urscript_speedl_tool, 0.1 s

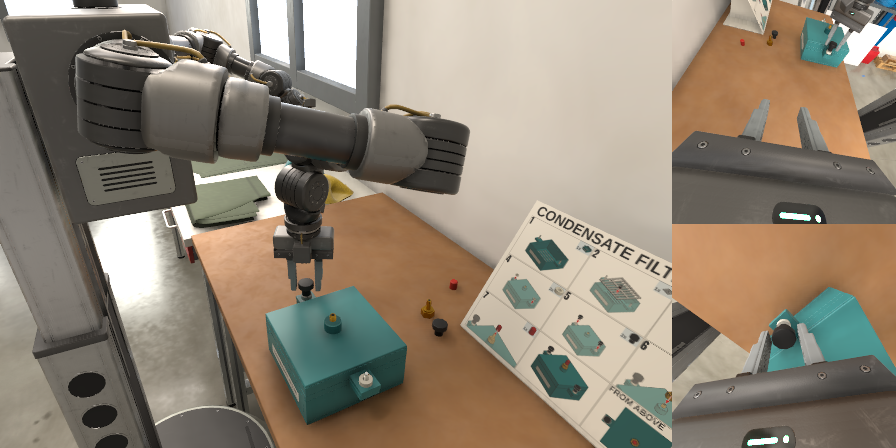R -62 520 696, 0 100 -1, 100 0 -4, 37. L -63 419 1127, 33 53 -78, -92 -1 -40, 40. Base. Camera 1454, 0 48 88, 100 0 0

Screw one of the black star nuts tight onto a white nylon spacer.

speedl(in_tool([0.000, 0.000, 0.000, 0.00, 0.00, -0.02]), a=5) # right
rq_move(180) # right
speedl(in_tool([0.000, 0.000, 0.000, 0.00, 0.00, 0.00]), a=5) # left
rq_move(162) # left
set_base([0.000, 0.000, 0.00])
